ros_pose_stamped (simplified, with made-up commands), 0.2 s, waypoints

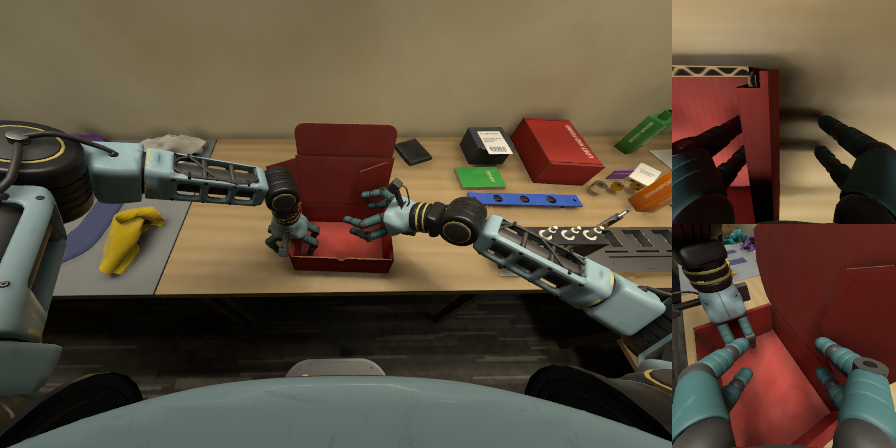R 462 -66 123, 47 73 -49, 84 -54 0, 68, tips 19 -44 131, 19 40 132, -19 44 131, -19 -44 131. L 437 104 13, 0 1 -100, 5 100 1, 68, tips 19 42 127, 19 -42 127, -19 -42 127, -19 42 127. Base. Head -1 56. Camera 120 -1 584, 56 -1 -83, -1 -100 0
right_pose: {position: {x: 0.4619, y: -0.0660, z: 0.1234}, orientation: {x: -0.758, y: -0.415, z: -0.440, w: 0.242}}
right_gripper: {position: 0.0676}
right_thumb: {thumb_x: 0.0186, thumb_y: -0.0438, thumb_z: 0.1311}
right_index: {index_x: 0.0186, index_y: 0.0400, index_z: 0.1315}
right_middle: {middle_x: -0.0186, middle_y: 0.0441, middle_z: 0.1309}
right_ring: {ring_x: -0.0186, ring_y: -0.0441, ring_z: 0.1312}
left_pose: {position: {x: 0.4373, y: 0.1040, z: 0.0132}, orientation: {x: 0.027, y: 1.000, z: 0.003, w: 0.001}}
left_gripper: {position: 0.0681}
left_thumb: {thumb_x: 0.0186, thumb_y: 0.0423, thumb_z: 0.1273}
left_index: {index_x: 0.0186, index_y: -0.0420, index_z: 0.1269}
left_middle: {middle_x: -0.0186, middle_y: -0.0422, middle_z: 0.1269}
left_ring: {ring_x: -0.0186, ring_y: 0.0420, ring_z: 0.1267}
base: {forward: 0.0000, left: 0.0000, turn_left: 0.000}
head: {pan: -0.014, tilt: 0.980}

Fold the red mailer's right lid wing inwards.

right_pose: {position: {x: 0.4638, y: -0.0664, z: 0.1227}, orientation: {x: -0.759, y: -0.415, z: -0.440, w: 0.243}}
right_gripper: {position: 0.0743}
right_index: {index_x: 0.0186, index_y: 0.0470, index_z: 0.1315}
right_middle: {middle_x: -0.0186, middle_y: 0.0442, middle_z: 0.1308}
right_ring: {ring_x: -0.0186, ring_y: -0.0441, ring_z: 0.1313}
left_pose: {position: {x: 0.4367, y: 0.1047, z: 0.0022}, orientation: {x: 0.025, y: 0.999, z: 0.023, w: 0.002}}
left_gripper: {position: 0.0747}
left_thumb: {thumb_x: 0.0186, thumb_y: 0.0416, thumb_z: 0.1267}
left_index: {index_x: 0.0186, index_y: -0.0491, index_z: 0.1287}
left_middle: {middle_x: -0.0186, middle_y: -0.0440, middle_z: 0.1276}
left_ring: {ring_x: -0.0186, ring_y: 0.0419, ring_z: 0.1268}
